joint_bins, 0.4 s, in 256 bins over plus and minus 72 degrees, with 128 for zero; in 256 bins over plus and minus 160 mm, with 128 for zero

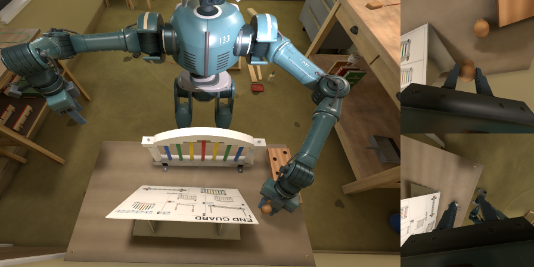R joints 106 76 -79 102 -80 115 -92, 386 -413 331, 0 0 -100, -86 -51 0, 50. L joints 89 38 -103 70 -86 54 -2, 632 228 108, 32 -20 -93, 55 84 1, 34. Torso joints 423. Base. Camera 726 -16 807, -50 0 -87, -2 100 1

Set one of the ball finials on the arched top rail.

128 128 128 128 128 128 128 115 143 134 127 157 126 138 144 1 128 128 128 128
